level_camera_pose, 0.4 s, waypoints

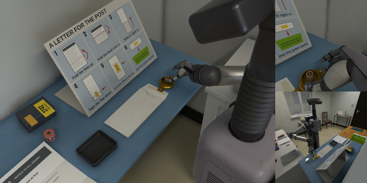R 104 786 855, -71 67 21, 28 0 96, 36, tips 12 6 105, 12 72 106, 5 36 62, -9 34 55. Base. Camera 846, -3 72 70, 100 4 0
R526697464429567521528500596036t500500500i500500500m500500500r500500500 B500500500

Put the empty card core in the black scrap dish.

R522702465429567521528500596029t500506500i500491500
